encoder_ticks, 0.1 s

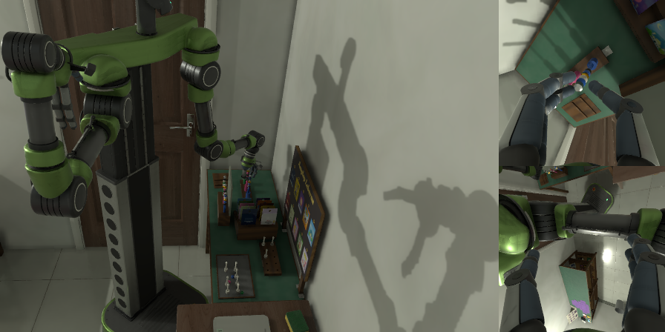R joints 58 78 109 4 108 -3, 188 -404 1703, -23 36 -90, 56 -71 -42, 126, tips 0 -75 146, 12 74 147, -12 74 147. L joints 82 4 79 1 -108 2, 136 600 886, 2 25 -97, -10 -96 -25, 19, tips 0 19 146, 12 -17 147, -12 -18 147. Torso joints 832. Base. Camera 1021 -940 2165, -42 71 -56, 83 55 9
2707,2932,3293,2092,3274,2009,126,0,-75,146,12,74,147,-12,74,147,2979,2089,2945,2060,821,2076,19,0,19,146,12,-17,147,-12,-18,147,832,0,0,2048

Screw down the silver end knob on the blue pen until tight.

2707,2932,3293,2092,3274,2009,126,0,-75,146,12,74,147,-12,74,147,2989,2087,2948,2238,884,2510,19,0,19,146,12,-17,146,-12,-17,146,832,0,0,2048
